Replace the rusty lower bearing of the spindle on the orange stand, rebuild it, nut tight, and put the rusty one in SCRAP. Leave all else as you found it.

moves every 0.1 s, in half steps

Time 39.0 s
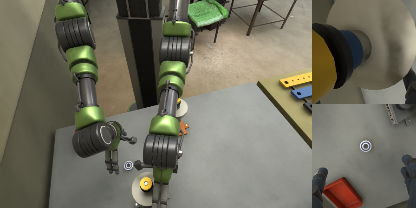C551 R453659320500600500485500401126t500425646i512574647m488574647e428578383 L492658282493588453513548587126t500575645i512426647m488426647e506595379

R498498506t500501500i500499500m500499500 L498498503
R496502502496496499500t500505500i500495500m500495500 L506490506497500501500
R495508497491488496500 L518478512494500501500
R493518488481474492500t500504500i500496500m500496500 L538456523487502501500
R490526482469458489500t500504501i500497501m500497501 L559432534482504502500
R487528480461442486500t500518504i500487503m500487503 L571410542473520501500
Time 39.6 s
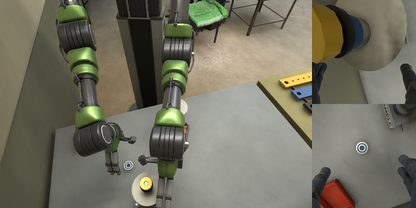C551 R452661318504600492496492400120t500431646i512568647m488568647e427582386 L496653284492585448514552584126t500575645i512426647m488426647e509600384

R483526482457430486500t500507502i500495501m500495501 L573398548465542499500
R480518487456420487500t500517502i500487502m500487502 L552402551462564492500
R477508495456416490500t500491497i500506498m500506498 L526416551465580484500
R474496507459412492500 L499434549471588479500
R471486519462410496500 L479446551476590475500
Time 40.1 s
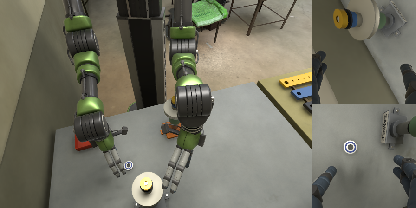C551 R450665314522593471543464417108t500437647i512563648m488563648e422598400 L505635293472573438546567558126t500575645i512426647m488426647e515610399

R466478533467410500500 L466456555480590472500
R463470545469408504500 L457460558481592471500
R459464559472408506500 L452466562485592468500
R454458570473406508500 L448470564486592467500
R452456581476406511500 L444474566489590466500
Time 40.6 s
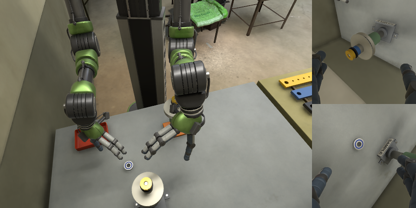C551 R443659322540587471581451467117t500432646i512566647m488566647e416610417 L497627304452574453580559510126t500575645i512426647m488426647e514613406

R449454588477406513500 L442480567490590465500
R446454593477408516500 L442482567491590463500
R445454598478408519500 L442484567491590463500
R446454601478408522500 L444484566492590461500
R446454601476410525500 L444486566492590461500
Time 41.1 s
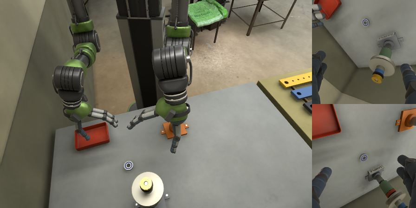C551 R433650340545588485587461529117t500432646i512566647m488566647e410617436 L486624317451584479581537455126t500575645i512426647m488426647e511614410

R450454598474410526500 L444486566492590461500
R453454593471412526500 L445484565492590461500
R458456585470416528500 L448484564492590461500
R464458577470422528500 L448484564489590462500
R472464561472436525500 L449482562489590462500
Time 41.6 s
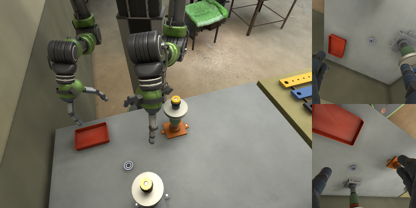C551 R424642357536593492563482576117t500432646i512566647m488566647e407620457 L476622329466594498551517416126t500575645i512426647m488426647e507615413

R482470546475450520500 L449480562488590463500
R489480528482468512500 L452478559488586463500
L455480554488582468500
R497496508 L462480547489570473500
L471484536492554480500
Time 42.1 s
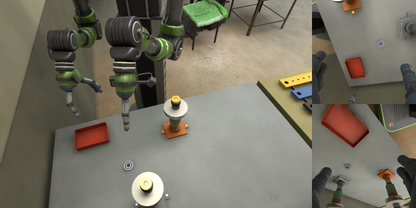C551 R420638364528595488540500592117t500432646i512566647m488566647e406619466 L466618341494600502493502400126t500575645i512426647m488426647e503616417

L482488524494536487500
hold
L497496508
hold
hold
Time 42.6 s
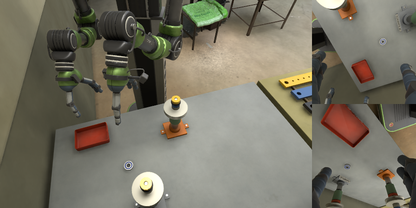C551 R421638364529595488540500592117t500432646i512566647m488566647e406619466 L464616344500600501477500403126t500575645i512426647m488426647e502616418

hold
hold
hold
R501498503
R502498504 L501498506
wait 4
B499501500
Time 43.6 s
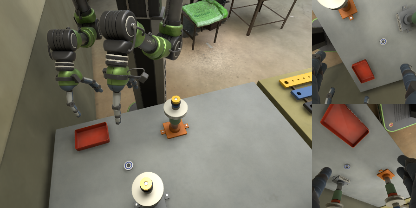C551 R421638364529595488540500592117t500432646i512566647m488566647e406619466 L464616344500600501477500403126t500575645i512426647m488426647e502616419

B495508500
B488520500
L507498504 B481533500
B474543500
B470550500
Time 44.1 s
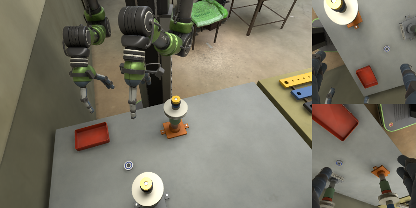C551 R436638370529595488540499592117t500432646i512566647m488566647e418619471 L479617351500600501477501403126t500575645i512426647m488426647e515616424

B468554500
B469552500
B472546499
B478536499
B486524500
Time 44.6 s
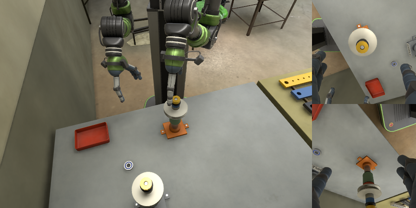C551 R462637381528595488540500591117t500432646i512566647m488566647e445619482 L506616362499600500477500403126t500575645i512426647m488426647e541616434

B494511501
hold
hold
hold
hold
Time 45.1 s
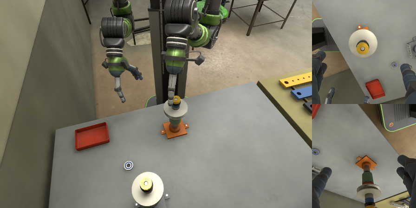C551 R462638381529595488540499591117t500432646i512566647m488566647e448619483 L505617361500600501477501403126t500575645i512426647m488426647e544616435

hold
L508506505t500497500i500504500m500504500 B500500500
L505516503t500495500i500505500m500505500
L502526501t500495500i500505500m500505500
L500530500t500495500i500504500m500504500
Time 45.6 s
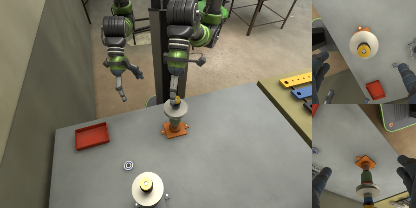C551 R463638381529595488540500592117t500432646i512566647m488566647e448619483 L507619362500600501477501403121t500570646i512431647m488431647e545616437

L503530502t500495500i500505500m500505500
L505530503t500495500
L507530504499498502500t500496500i500504500m500504500
L505530503t500496500i500504500m500504500
L505530503t500496500i500504500m500504500
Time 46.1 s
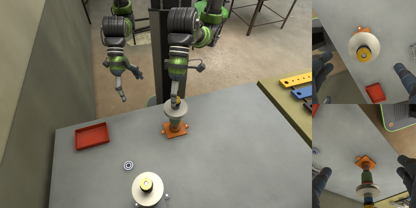C551 R463638381529595488540500591117t500432646i512566647m488566647e448619483 L507625362499600500478500402108t500563646i512438647m488438647e547617440

L503532502t500496500i500504500m500504500
L503530502t500496500i500504500m500504500
L503530502t500496500i500504500m500504500
L503530502498498499500t500496500i500504500m500504500
L502532504t500496500i500504500m500504500
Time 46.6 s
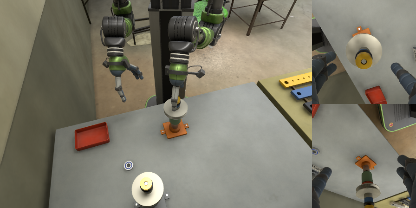C551 R463638381529595488540500591117t500432646i512566647m488566647e448619483 L508632362499600500479500402096t500557646i512444647m488444647e549618444

L501530503t500496500i500504500m500504500
L501528503t500496500i500504500m500504500
Lt500496500i500504500m500504500
Lt500496500i500505500m500505500
Lt500496500i500505500m500505500
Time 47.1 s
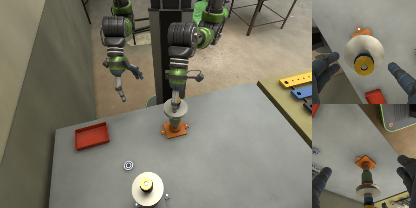C551 R463638381529595488540500591117t500432646i512566647m488566647e448619483 L508636362500600500479500402084t500551646i512450647m488450647e550619446

L502500501t500496500i500505500m500505500
Lt500496500i500505500m500505500
Lt500496500i500505500m500505500
Lt500496500i500505500m500505500
Lt500496500i500505500m500505500
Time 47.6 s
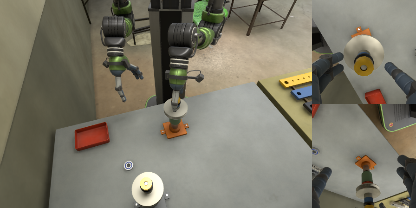C551 R463638381529595488540500591117t500432646i512566647m488566647e448619483 L508636362500600500479500402072t500545646i512457647m488457647e550619446

Lt500495500i500505500m500505500
L501498503500498500500t500495500i500505500m500505500
L501498503500486500500t500495500i500505500m500505500
L501498503500472500500t500495500i500505500m500505500
L501498503500460500500t500495500i500505500m500505500
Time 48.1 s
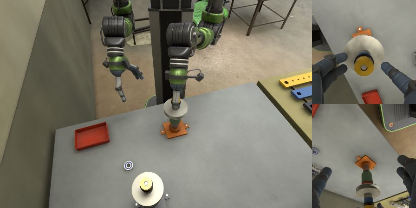C551 R463638381529595488540500591117t500432646i512566647m488566647e448619483 L508636362500600500484500401059t500539646i512463647m488463647e550619446

L502500501500454500500t500495500i500505500m500505500
L502500501500452500500t500495500i500505500m500505500
L502500501500452500500t500495500i500505500m500505500
L501498503500450500500t500495500i500505500m500505500
L501498503500450500500t500494500i500505500m500505500
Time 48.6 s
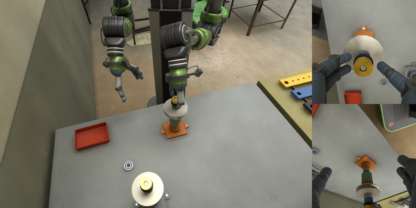C551 R463638381529595488540500591117t500432646i512566647m488566647e448619483 L508636362500600500516500401045t500532646i512470647m488470647e548618444

L501498503498452499500t500494500i500505500m500505500
L502498501498452499500t500494500i500505500m500505500
L502498501500452500500t500494500i500505500m500505500
L502498501500452500500t500494500i500505500m500505500
L501498503500452500500t500494500i500505500m500505500
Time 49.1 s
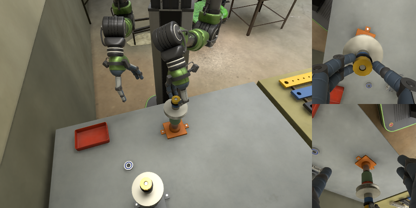C551 R463638381529595488540500591117t500432646i512566647m488566647e448619483 L508636362500600500551500414028t500522646i512478647m488476647e545617441

L501500503500454500500t500494500i500505500m500501500
L502498501500466500500t500499500i500505500
Li500502500m500501499
Lt500485494i500510496m500514496
Lt500473487i500519492m500524492
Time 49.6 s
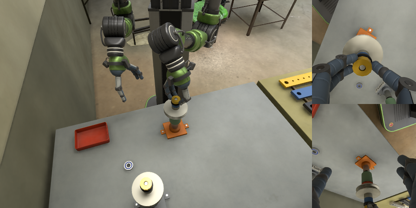C551 R463638381529595488540500591117t500432646i512566647m488566647e448619483 L508636362500600500565500424024t500520646i512481647m488476647e543616439

Lt500463478i500528486m500533486
hold
L501496503t500481492i500514495m500517495
Lt500501500i500500501m500500501
L501494503t500503501i500498500m500499500
Lt500503501i500497500m500497500
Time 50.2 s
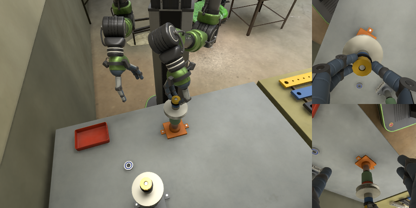C551 R463638381529595488540500591117t500432646i512566647m488566647e448619483 L508636362500600500565500424026t500521645i512480647m488475648e543616439

Lt500503500i500496499m500496499
Lt500509500i500491500m500493499
L501498503500508500500t500513500i500486500m500490500
L501498503500522500500i500489500m500494500
L501498503500536500500i500494500
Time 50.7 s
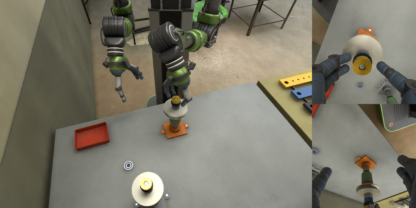C551 R463638381529595488540500591117t500432646i512566647m488566647e448619483 L508635362500600500563500422049t500533646i512468646m488466647e543616439

L501500503500544500500
L501500503500548500500
L499500502500548500500
L499498502500548500500
L499500502500548500500
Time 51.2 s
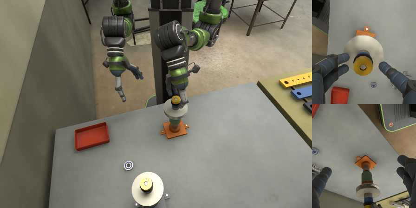C551 R463638381529595488540500591117t500432646i512566647m488566647e448619483 L508635362500600500539500408052t500535646i512466646m488465647e546618442

L499500502499548502500
L502500501499548502500
L502500501499548502500
L501498503499548502500
L499498502497550501500
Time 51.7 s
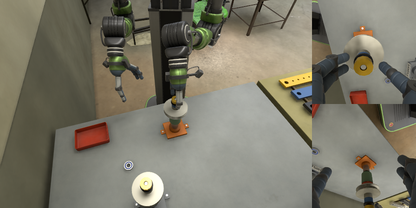C551 R463638381529595488540500591117t500432646i512566647m488566647e448619483 L508636362500600500503500400052t500535646i512466646m488465647e549618445

L499498502500550500500
L499500502500542500500
hold
L502500501
hold
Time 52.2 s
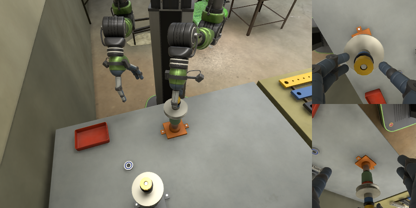C551 R463638381529595488540500591117t500432646i512566647m488566647e448619483 L508636362500600500479500402052t500535646i512466646m488465647e550619446

hold
L501498503
Lt500496500i500504500m500505500
L501502503t500488500i500512500m500513500
L501504503t500488500
Lt500487500i500512500m500513500
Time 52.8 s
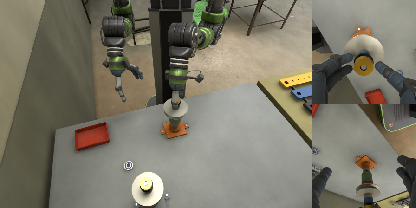C551 R463638381529595488540500591117t500432646i512566647m488566647e448619483 L508636362500600500478500402039t500529646i512473647m488472647e550619446

Lt500494499i500504500m500505499
Lt500489496i500507498m500509497
L501500503t500477489i500516494m500519492
Lt500466481i500525489m500529487
L501498503500498500500t500467481m500529487
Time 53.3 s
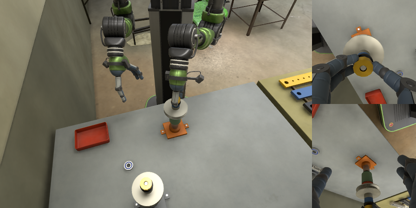C551 R463638381529595488540500591117t500432646i512566647m488566647e448619483 L508636361500600500478500402023t500521645i512483645m488479647e551619446

L501498503500486500500t500466481i500523489m500531486
L501498506498472499500
L501498506498458499500t500467482i500523490
L502496504497452501500
L502496504499450502500
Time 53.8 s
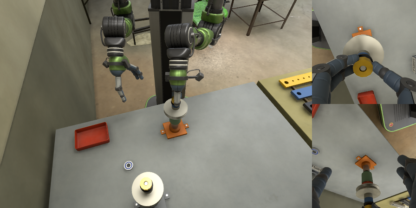C551 R463638381529595488540500591117t500432646i512566647m488566647e448619483 L508637361500600500492500400022t500520644i512483645m488478646e550618446

L501498503500450500500
L501498503500450500500
L501498503498450499500
L501498503498450499500
L501498503498450499500
